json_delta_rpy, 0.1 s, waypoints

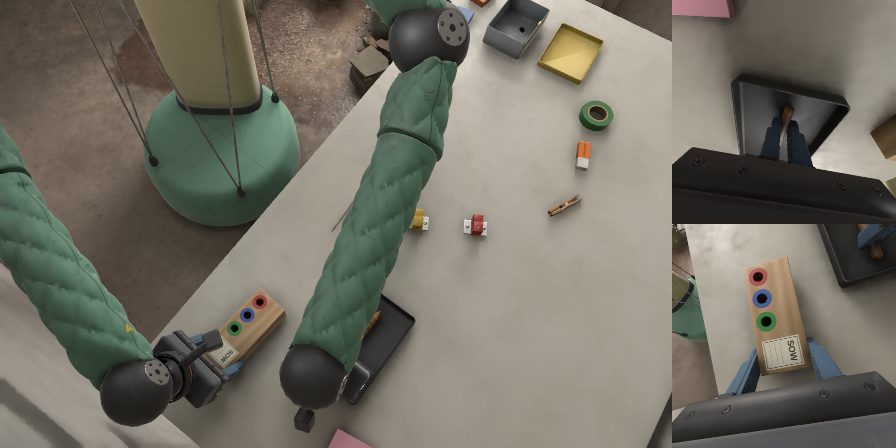R 837 227 28, -38 32 -87, 65 76 0, 60. L 835 431 20, -27 20 -94, -60 -80 0, 11. Camera 986 419 924, -40 -1 -92, -2 100 0

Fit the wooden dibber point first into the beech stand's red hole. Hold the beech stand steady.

{"right": {"position": {"x": -0.2, "y": -0.7, "z": 0.4}, "rotation": {"roll": 0.0, "pitch": 0.0, "yaw": 0.8}, "grip": 0.45}, "left": {"position": {"x": -3.2, "y": -5.1, "z": 37.4}, "rotation": {"roll": 0.0, "pitch": -0.5, "yaw": 0.6}, "grip": 0.00}}
